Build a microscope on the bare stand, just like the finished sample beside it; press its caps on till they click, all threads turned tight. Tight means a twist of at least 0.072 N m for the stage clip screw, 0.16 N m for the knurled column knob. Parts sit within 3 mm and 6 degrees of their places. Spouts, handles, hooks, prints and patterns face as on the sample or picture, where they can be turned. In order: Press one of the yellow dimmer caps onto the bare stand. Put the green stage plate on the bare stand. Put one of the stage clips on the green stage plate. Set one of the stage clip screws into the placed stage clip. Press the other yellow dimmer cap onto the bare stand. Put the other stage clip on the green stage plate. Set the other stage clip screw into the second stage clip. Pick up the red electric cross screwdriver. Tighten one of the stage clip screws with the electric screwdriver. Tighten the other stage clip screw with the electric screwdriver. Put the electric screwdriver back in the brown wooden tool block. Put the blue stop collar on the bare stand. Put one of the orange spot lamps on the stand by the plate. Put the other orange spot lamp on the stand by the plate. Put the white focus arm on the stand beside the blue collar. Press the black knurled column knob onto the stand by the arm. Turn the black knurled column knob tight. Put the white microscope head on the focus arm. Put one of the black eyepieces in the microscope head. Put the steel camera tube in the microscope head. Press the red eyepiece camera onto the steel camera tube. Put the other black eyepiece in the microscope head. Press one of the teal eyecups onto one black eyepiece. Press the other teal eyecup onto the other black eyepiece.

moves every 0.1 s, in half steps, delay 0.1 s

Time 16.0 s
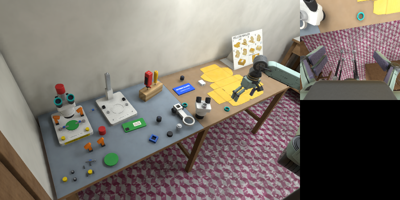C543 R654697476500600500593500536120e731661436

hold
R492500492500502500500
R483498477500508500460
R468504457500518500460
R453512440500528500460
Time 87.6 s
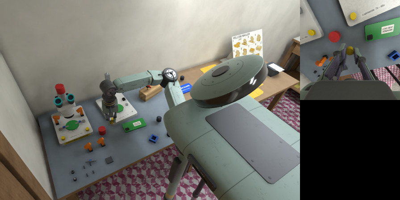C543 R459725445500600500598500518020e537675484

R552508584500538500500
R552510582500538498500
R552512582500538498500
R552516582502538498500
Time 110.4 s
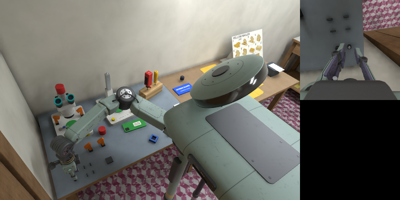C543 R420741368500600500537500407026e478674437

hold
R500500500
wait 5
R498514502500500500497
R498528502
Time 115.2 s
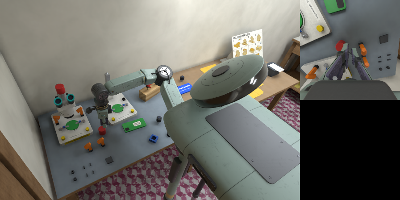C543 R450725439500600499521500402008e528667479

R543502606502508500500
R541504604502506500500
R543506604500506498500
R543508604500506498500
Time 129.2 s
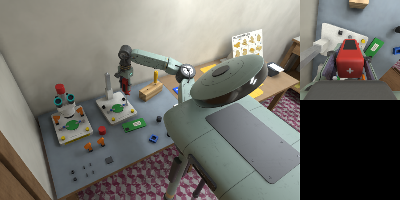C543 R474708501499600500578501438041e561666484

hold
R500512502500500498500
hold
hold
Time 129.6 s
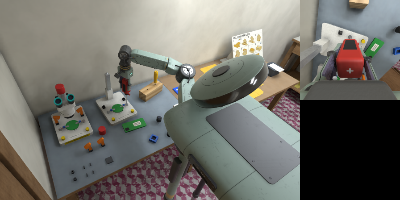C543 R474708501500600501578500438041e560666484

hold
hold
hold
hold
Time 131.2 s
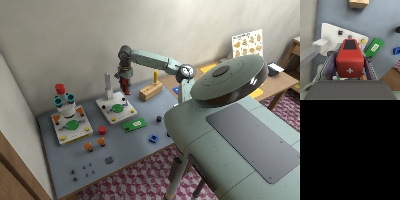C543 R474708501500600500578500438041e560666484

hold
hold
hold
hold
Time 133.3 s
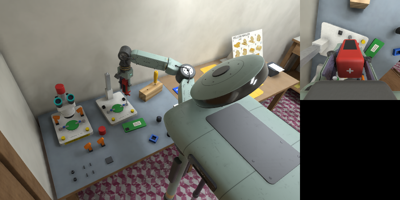C543 R474709501500600501579501439041e560666484

R502510502
hold
hold
R500512502
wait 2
R502506502
R502498502
R502486502
R498472500
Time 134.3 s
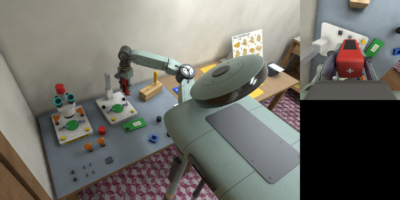C543 R474709501500600500579501439041e561666484

R488448493
R473428481
R446430462
R424462451500502500500
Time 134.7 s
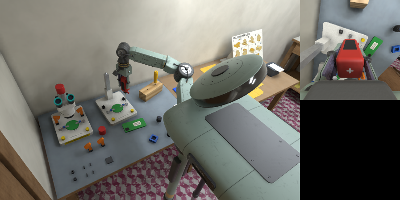C543 R471701500500600500578500438041e557662482

R410486446
R411496442500502500500
R416510444
R430526455
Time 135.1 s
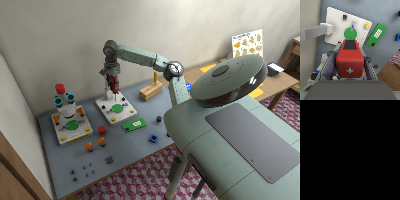C543 R454696488501600500577499437041e540659479

R455538472
R479536487
R496520496
hold
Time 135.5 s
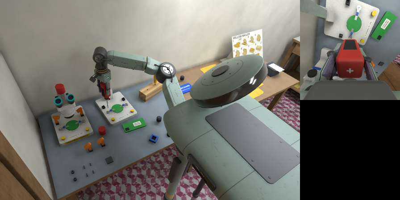C543 R444703482501600500577500436041e531662478

hold
hold
R500500500
R500506498500502500500
R500510496
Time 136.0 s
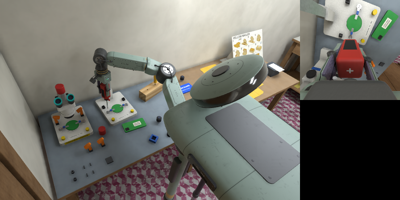C543 R443704482500600500577500436041e532662478

R502510496
R502508498
R500508498
R500510500
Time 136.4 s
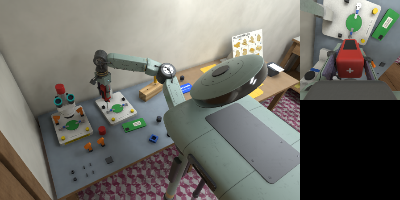C543 R444706481500600500577500436041e532663479

R500510500
R500508500
R502506500
R500496500
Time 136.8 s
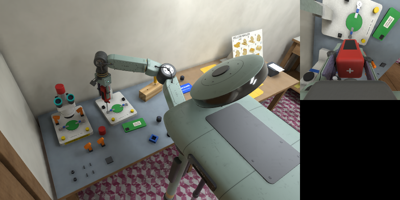C543 R444708481500600500577500436041e532664479

hold
hold
hold
hold
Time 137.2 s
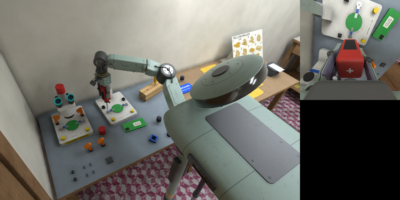C543 R444708481500600500577500436041e532664479

hold
R502498502
R502504502
R502508500
R500512500
hold
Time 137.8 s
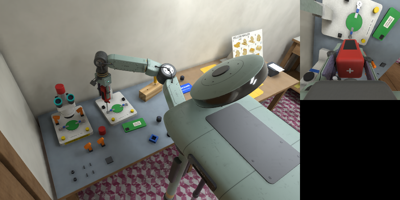C543 R444708481499600500577500436041e533664479

R500512502
hold
hold
hold
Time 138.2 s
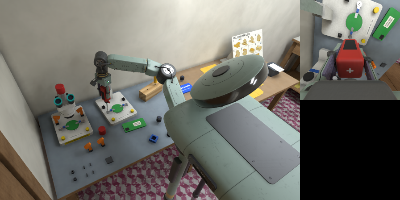C543 R444708481500600500577500436041e532664479

hold
hold
hold
R502512502
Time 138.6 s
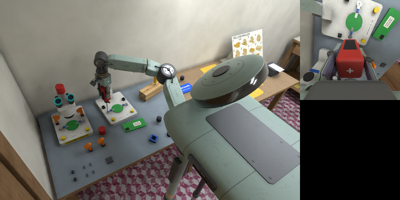C543 R444708481500600500577500436041e532664479

hold
hold
hold
hold
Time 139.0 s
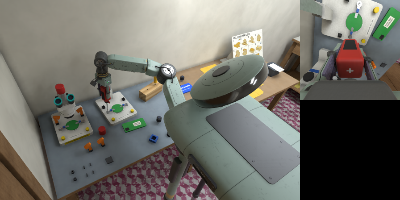C543 R444708481499600500577500436041e533664480

hold
hold
hold
R500512502
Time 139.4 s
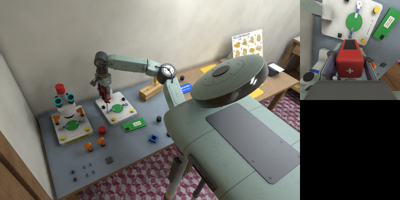C543 R444708481499600500577500436041e533664480

hold
hold
hold
R502512502
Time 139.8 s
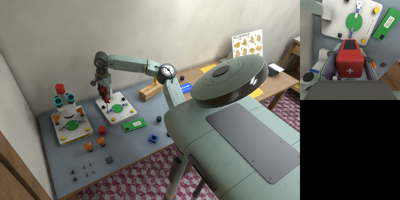C543 R444708481500600500577500436041e532664479

hold
hold
hold
hold
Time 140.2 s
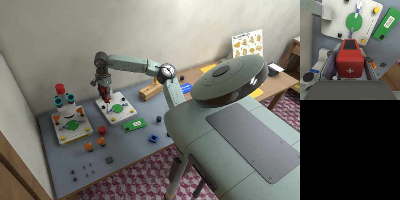C543 R444709481499600500577500436041e533665480

hold
hold
R500512500
hold
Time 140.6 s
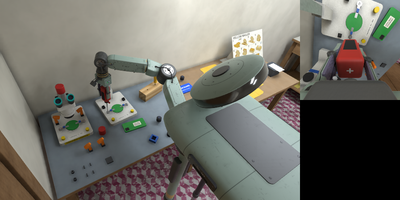C543 R444709481499600500577500436041e533665480

hold
R502510502
R502512502
hold
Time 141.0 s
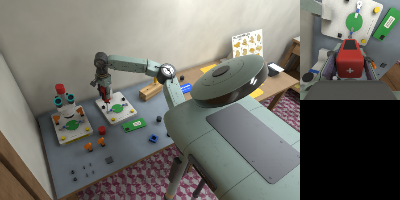C543 R444709481499600500577500436041e533665480

hold
hold
hold
hold
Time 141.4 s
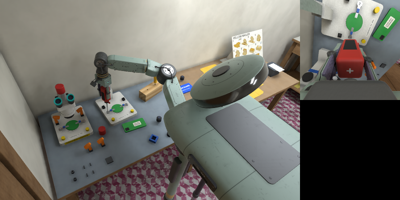C543 R444709481499600500577501437041e533665480

hold
R500510502
hold
R502512502
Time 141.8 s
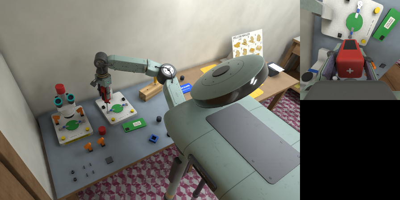C543 R444709481500600500578500438041e532665480

hold
hold
hold
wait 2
R500506502
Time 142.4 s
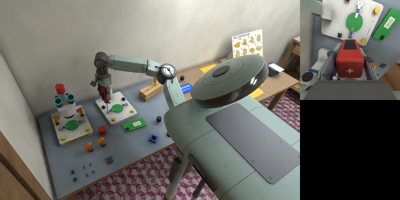C543 R444709481499600500578501437041e533665480

R500498502
R502484502
R504466502
R512438509502504498500
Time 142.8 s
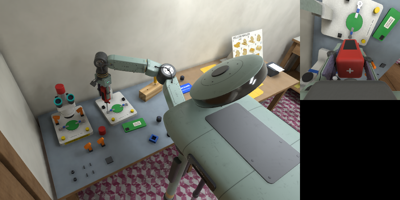C543 R443709481500600499577500437041e533665480

R525412515
R551408532504506498500
R570434549
R583456566
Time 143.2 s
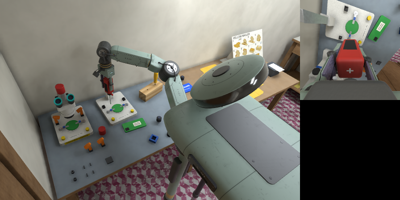C543 R451693486500600501576500434041e535658478

R589464566500502498500
R591470566500504498500
R593476568
R595484570500502500500
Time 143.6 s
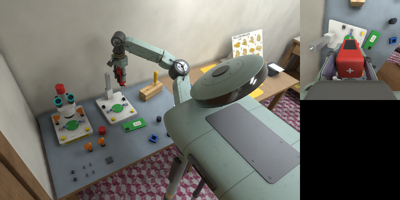C543 R469686500500600500574500433041e549656479

R593486568500502500500
R593490568500504498500
R595494568
R595502570502502498500
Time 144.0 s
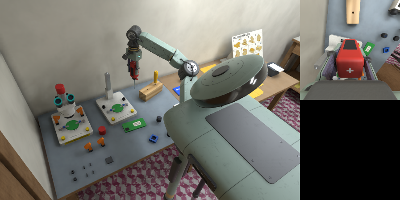C543 R488684514501600500573500432041e563657479

R593512568502502500500
R581532560
R566550549500504500500
R541554530
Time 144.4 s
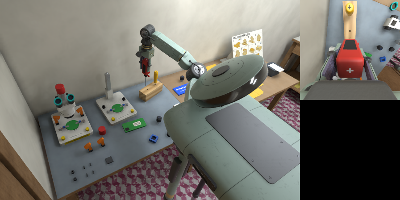C543 R508690529500600500572500430041e576662480

R517542513
R504522502
hold
hold
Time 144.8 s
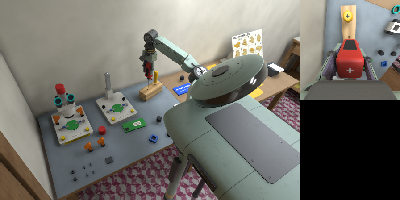C543 R510696531500600501571500430041e579665480

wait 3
R498500500
R498506502500498500500
R496510502
R496510502500498500500
